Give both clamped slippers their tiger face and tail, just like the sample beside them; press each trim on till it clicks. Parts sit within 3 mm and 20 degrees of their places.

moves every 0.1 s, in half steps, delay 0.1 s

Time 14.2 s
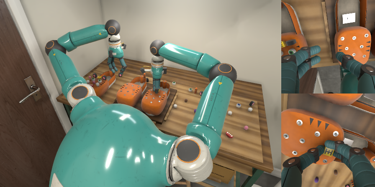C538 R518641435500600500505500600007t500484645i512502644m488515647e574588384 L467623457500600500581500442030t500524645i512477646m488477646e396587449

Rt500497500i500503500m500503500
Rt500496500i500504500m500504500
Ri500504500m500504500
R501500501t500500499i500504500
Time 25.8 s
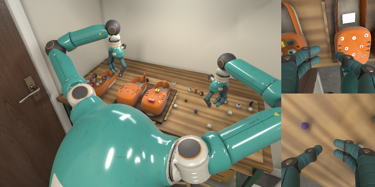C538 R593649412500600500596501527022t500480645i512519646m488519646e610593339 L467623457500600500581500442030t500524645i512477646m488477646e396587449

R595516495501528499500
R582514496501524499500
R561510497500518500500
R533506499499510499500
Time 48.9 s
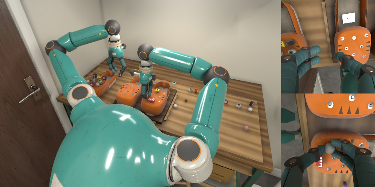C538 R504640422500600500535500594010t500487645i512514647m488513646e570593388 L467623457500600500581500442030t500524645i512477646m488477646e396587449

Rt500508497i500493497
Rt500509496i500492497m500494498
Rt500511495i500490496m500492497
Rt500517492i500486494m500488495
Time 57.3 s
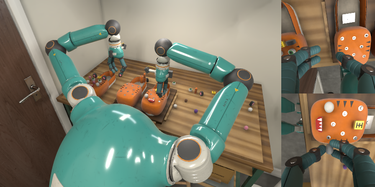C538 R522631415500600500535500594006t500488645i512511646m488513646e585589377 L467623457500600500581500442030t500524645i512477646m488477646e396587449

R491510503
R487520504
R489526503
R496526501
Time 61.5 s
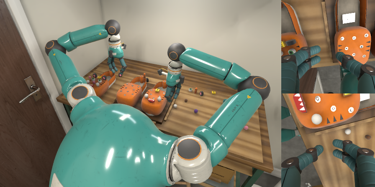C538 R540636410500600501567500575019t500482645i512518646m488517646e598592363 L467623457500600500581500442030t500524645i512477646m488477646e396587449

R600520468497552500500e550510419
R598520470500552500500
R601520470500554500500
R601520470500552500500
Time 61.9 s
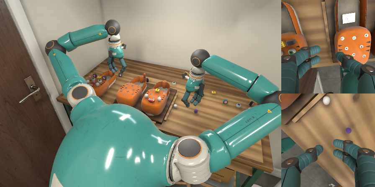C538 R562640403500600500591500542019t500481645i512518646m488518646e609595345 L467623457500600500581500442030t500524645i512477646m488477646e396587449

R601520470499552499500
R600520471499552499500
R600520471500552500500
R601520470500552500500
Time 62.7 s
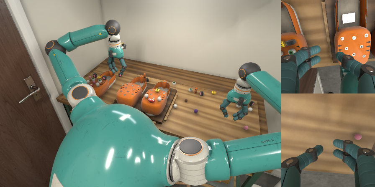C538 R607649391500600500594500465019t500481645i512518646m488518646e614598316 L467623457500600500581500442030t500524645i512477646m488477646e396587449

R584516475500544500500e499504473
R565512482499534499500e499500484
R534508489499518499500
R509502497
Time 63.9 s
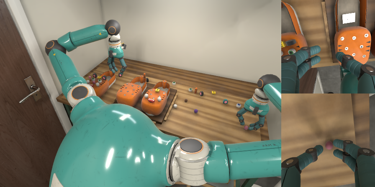C538 R622661388500600500581500442019t500482645i512518646m488517646e614601313 L467623457500600500581500442030t500524645i512477646m488477646e396587449

R500512500t500504500m500496500
Rt500504500i500496500m500495500
Rt500504500i500496500
Rt500504500i500496500m500495500
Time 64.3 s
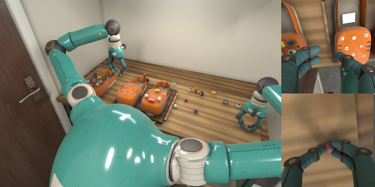C538 R622662388500600500581500442010t500486645i512513646m488513647e615602313 L467623457500600500581500442030t500524645i512477646m488477646e396587449

Rt500499500i500496500m500501500
Rt500503499i500499500m500497499
Rt500509496i500495498m500493497
R497496500t500513494i500493496m500490496
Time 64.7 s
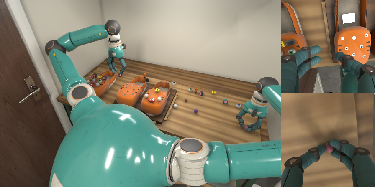C538 R622662388500600500581500442008t500487646i512512647m488512647e614602313 L467623457500600500581500442030t500524645i512477646m488477646e396587449

R484478504500496500500t500512495
R469460511500490500500i500493497m500490496
R439460520500484500500
R414466529500476500500
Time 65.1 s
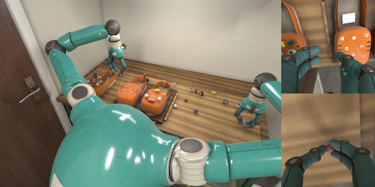C538 R614655390500600501585500448006t500489645i512511646m488512647e614600315 L467623457500600500581500442030t500524645i512477646m488477646e396587449

R405472530499472501500
R403472532499472501500e498490547
R403474532500474500500e495484552
R402474530500472500500
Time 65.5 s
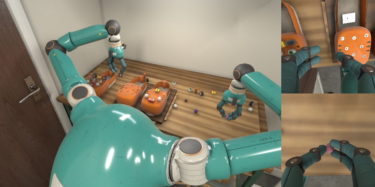C538 R593649397500600500594500466006t500489645i512511646m488512647e614598325 L467623457500600500581500442030t500524645i512477646m488477646e396587449

R402474530500472500500
R403474532499474501500
R404474533499474501500
R402474533501472501500
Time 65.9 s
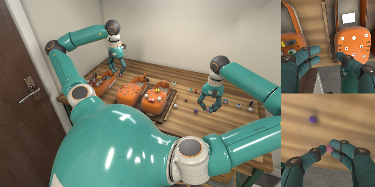C538 R571643403500600499599499486006t500489645i512511646m488512647e610596340 L467623457500600500581500442030t500524645i512477646m488477646e396587449

R400474532501472501500
R403472532500472500500e463480577
R403472532500472500500e454474577
R403474532500472500500
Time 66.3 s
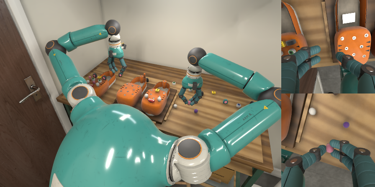C538 R549637410501600500600499508006t500489645i512511646m488512647e602591357 L467623457500600500581500442030t500524645i512477646m488477646e396587449

R403474532500474503500
R403474532500474503500
R403478532500472500500
R403484532500472500500
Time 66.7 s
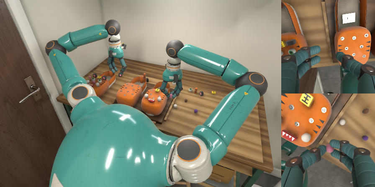C538 R528632416500600500596500529006t500489645i512511646m488512647e588588373 L467623457500600500581500442030t500524645i512477646m488477646e396587449

R417494526501476501500
R439502520501482501500
R466502511
hold
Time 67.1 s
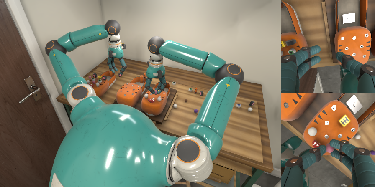C538 R514631420500600500591500541006t500489645i512511646m488512647e577587382 L467623457500600500581500442030t500524645i512477646m488477646e396587449

hold
hold
hold
R497510506t500511495i500491496m500488495
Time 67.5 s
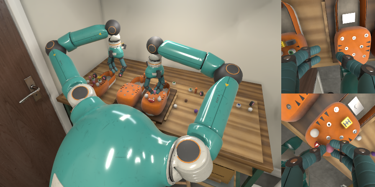C538 R514632420500600500591500541006t500489645i512511646m488512647e577587382 L467623457500600500581500442030t500524645i512477646m488477646e396587449

R493522510t500513494i500490496m500487494
R496528507
R499528501m500487495
R500522500
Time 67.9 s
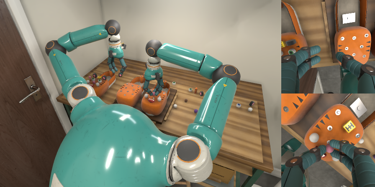C538 R513637422500600500591500541005t500489645i512511646m488512646e577590383 L467623457500600500581500442030t500524645i512477646m488477646e396587449

R500516500
R500514500
R500516500
R500520500
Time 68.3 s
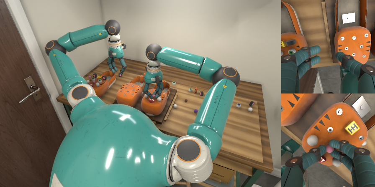C538 R513640422500600500591500541005t500489645i512511646m488511646e577591383 L467623457500600500581500442030t500524645i512477646m488477646e396587449

R500526500t500515493i500489496m500486494
R501526501t500517492i500488495m500485493
R501520501t500519491i500486495m500484494
R501508501e500496500
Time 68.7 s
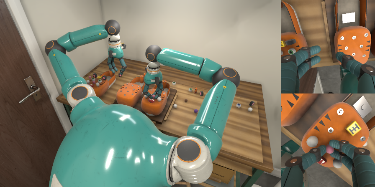C538 R513641422500600501591500541004t500490644i512510645m488511645e577592383 L467623457500600500581500442030t500524645i512477646m488477646e396587449

R501496501
R501496501i500486494
hold
hold
R501498501
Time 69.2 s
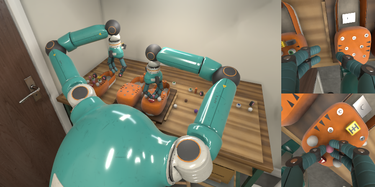C538 R513640422500600500591500541005t500488645i512510646m488511647e577591383 L467623457500600500581500442030t500524645i512477646m488477646e396587449

Rt500515493i500490496m500488495
Rt500505498i500496499m500496499
R501500501t500499500i500501500m500501500
Rt500498500i500502500m500502500
Rt500497500i500504500m500503500
Rm500503500
Ri500503500
R500498500 L504502502t500497500i500502500m500502500
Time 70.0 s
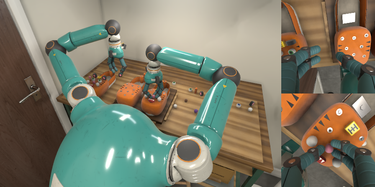C538 R513640422500600500591500541012t500485645i512514646m488514647e577591383 L467623457500600500581500442030t500524645i512477646m488477646e396587449

R499488499m500502500 L525508506500498500500t500496499i500503499m500503499
R503474497t500499500i500501500 L549518514500494500500t500500501i500499500m500499500
R517460489500502500500i500501500 L575526520500490500500t500502500i500499500m500499500
R536454477500504500500t500498500 L590530525500490500500
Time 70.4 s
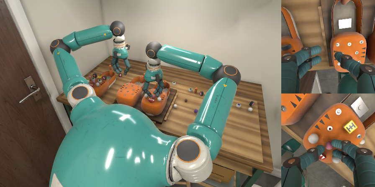C538 R514635421500600500592500540014t500484645i512515646m488516647e578588382 L477627460500600500584500445028t500523645i512478646m488478646e405587454

R557460462500508500500i500501500 L596532525500490500500
R575472451500512500500 L596534525503488500500t500498500i500502500m500502500
R583480445500514500500 L594532526503488500500t500495499i500503499m500503499e586504523
R583480445499514499500 L593532525501490499500t500498500i500502500m500502500e589504518
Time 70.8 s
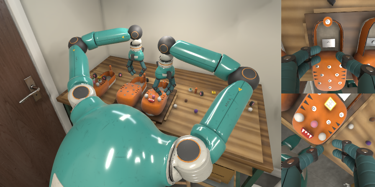C538 R529628411500600501594500533016t500483645i512516646m488516647e590586370 L498634466499600500588501453027t500522645i512479646m488479646e424588461

R583480445497514500500e556490419 L594532526501490499500t500495498i500504499m500504499e586512515
R580480448500514500500e549476409 L594532526501488499500t500501501i500500501m500500501e589514506
R567486455499512499500e536482422 L594534526501488499500t500496499i500502499m500502499
R550488466499508499500e524492444 L594530526501490499500t500503501i500498501m500498501
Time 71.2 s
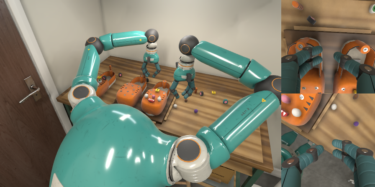C538 R547624401500600501597500523016t500483645i512516646m488516647e601583352 L518641472499600500592501460023t500520645i512480646m488480646e445591464

R527494482 L593532525500490500500t500501501i500499501m500499501
R507498496500502500500 L594532526501488499500
L594534526501488499500
L590530525501490499500
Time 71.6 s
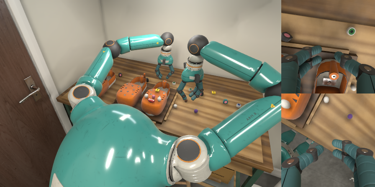C538 R550623398500600500598500521016t500483645i512516646m488516647e603582348 L539648478499600499595500468025t500521646i512479647m488479647e467596460

L576526521501492499500
L558520517501494499500
R500500500 L531510509501496499500
L510502504
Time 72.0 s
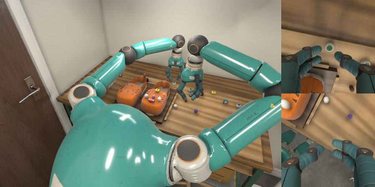C538 R550623398500600500598500521016t500483645i512516646m488516647e603582348 L552652481499600499596500473025t500521646i512479647m488479647e483600453

hold
hold
L500520497
L502540496
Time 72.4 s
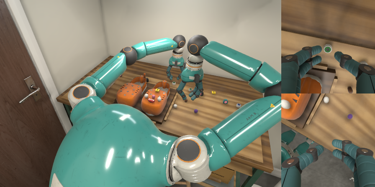C538 R550623398500600500598500521016t500483645i512516646m488516647e603582348 L552654481500600500596500473025t500521646i512479647m488479647e483601454

L500544497
L500532500t500495500i500505500m500505500
L500520500i500506500m500506500
L500510500t500494500i500506500m500506500
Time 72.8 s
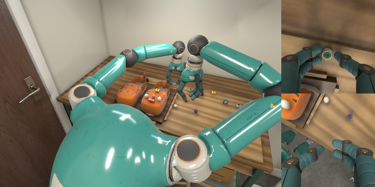C538 R550623398500600500598500521016t500483645i512516646m488516647e603583348 L552661481500600500596500473019t500518646i512482647m488482647e482604455

L500504500t500494500i500506500m500506500
L500502500t500499500i500503500m500503500
Lt500492496i500507497m500507497
Lt500484492i500513494m500513494
Lt500477489i500518492m500518492
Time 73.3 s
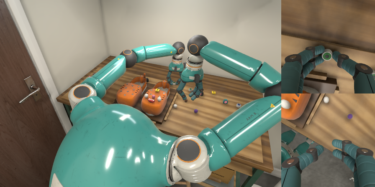C538 R550623398500600500598500521016t500483645i512516646m488516647e603583348 L552661481500600500596500473013t500516646i512486647m488486647e482605455

Li500516493
L499496499i500516493
L494476494
L490450487500502500500
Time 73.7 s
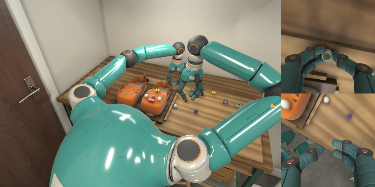C538 R550623398500600500598500521016t500483645i512516646m488516647e603583348 L552661481500600500596500473011t500514645i512487646m488486647e481604455

L478432471500506500500
L466426455500510500500
L457428447500510500500
L453436440500512500500
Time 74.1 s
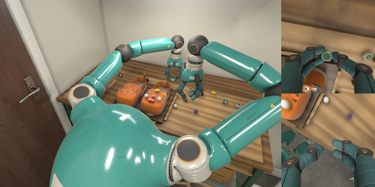C538 R550623398500600500598500521016t500483645i512516646m488516647e603583348 L546646473500600501595500468011t500514645i512487646m488486647e471594458

L448452431499514501500e439462511
L442464425499514501500
L439474422499514501500
L439478422497514500500
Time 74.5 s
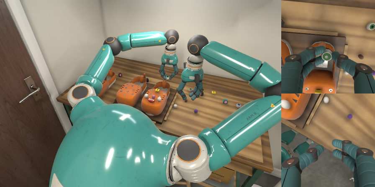C538 R550623398500600500598500521016t500483645i512516646m488516647e603582348 L534636458500600501591500459011t500514645i512487646m488486647e459587460

L439480422497514500500
L439480422499514501500
L440484419499516501500e462480498
L442488422499516501500e466480496
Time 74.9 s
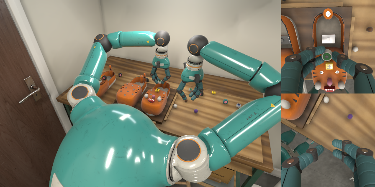C538 R550623398500600500598500521016t500483645i512516646m488516647e603583348 L521632441501600501586500449011t500514645i512487646m488486647e448584461

L450494437499512501500
L463498452499508501500
L481504474
L495502491497502500500
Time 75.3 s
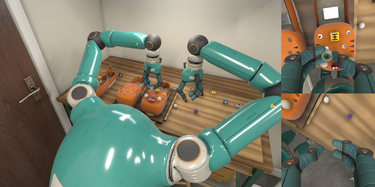C538 R550623398500600500598500521016t500483645i512516646m488516647e603583348 L511631428500600501582501442011t500514645i512487646m488486647e445582460

L500500500
hold
hold
hold
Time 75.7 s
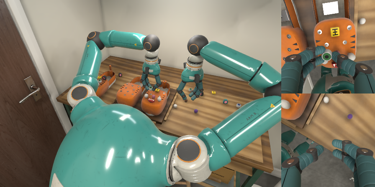C538 R550623398500600500598500521016t500483645i512516646m488516647e603583348 L511631428500600500581500442011t500514645i512487646m488486647e444582460

L503510506
L505522511
L503528509
L500526503
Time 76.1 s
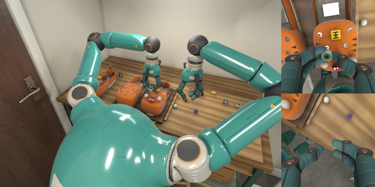C538 R550623398500600500598500521016t500483645i512516646m488516647e603583348 L512635429500600500581500442011t500514645i512487646m488486647e444584461

L500520500
L500516500
L500516500
L500516500
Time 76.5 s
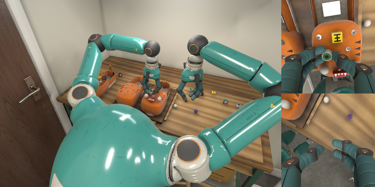C538 R550623398500600500598500521016t500483645i512516646m488516647e603583348 L512639429500600500581500442011t500514645i512487646m488486647e444586462

L500518500
L500524500
R501500501 L500524500
L500520500
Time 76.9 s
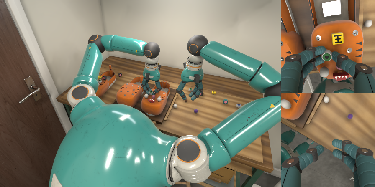C538 R550623398500600500598500521016t500483645i512516646m488516647e603583348 L512640429501600500581500442010t500514645i512487646m488486646e444587462

L500506500
L500492500e497490497
L500492500
hold
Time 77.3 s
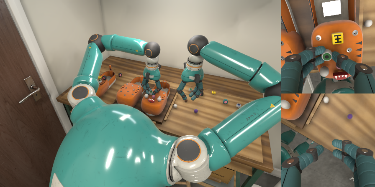C538 R550623399500600500598500521016t500483645i512516646m488516647e603583348 L512639429500600500581500442011t500514645i512487646m488486646e445586462

hold
L500496500500500500500
Lt500484493i500512495m500513495
Lt500494498i500504499m500505499
L500500500t500501500i500499500m500499500
Lt500502500i500498500m500498500
Lt500503500i500497500m500497500
Lt500503500i500497500m500497500
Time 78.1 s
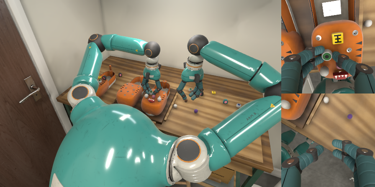C538 R550623398500600500598500521016t500483645i512516646m488516647e603582348 L512639429500600500581500442016t500517646i512484647m488483647e444586462

hold
L499498499
L500488500
L497476506
L484472524500506500500
